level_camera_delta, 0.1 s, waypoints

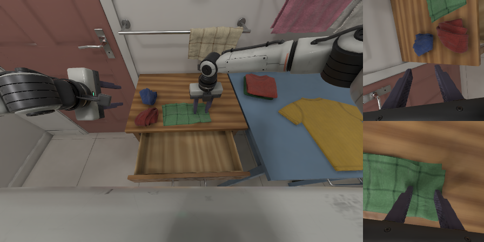R 99 489 394, 0 100 5, 100 0 7, 48. L -244 330 338, 5 70 71, 2 71 -70, 51. Base. Head 0 56. Camera 1328, 0 83 56, 100 0 0

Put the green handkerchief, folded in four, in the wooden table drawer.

R500492500500501500501 L500500500500500500500 B500500500 E500499
